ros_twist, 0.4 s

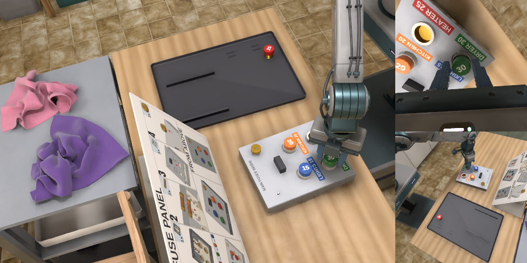R 521 368 67, 0 0 -100, -71 71 0, 39. Camera 906 787 999, -11 -55 -83, -93 34 -11

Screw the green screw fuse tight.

twist: {linear: {x: 0.000, y: 0.001, z: -0.001}, angular: {x: 0.00, y: 0.00, z: -0.24}}
gripper: {position: 0.001}
